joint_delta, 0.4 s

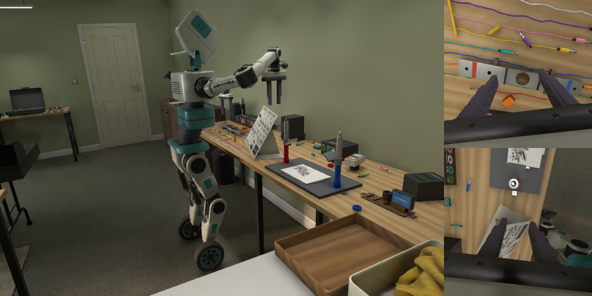R joints 131 76 -107 108 -74 109 -55, 370 -400 339, 0 0 -100, -100 3 0, 45. L joints 109 66 -121 86 -81 77 34, 472 450 151, -1 0 -100, -29 96 0, 84. Torso joints 382. Base. Camera -539 -1712 576, 38 88 -29, 91 -42 -7

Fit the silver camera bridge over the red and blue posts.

R500500500501500500500500 L466473491452512462646500 B500500500
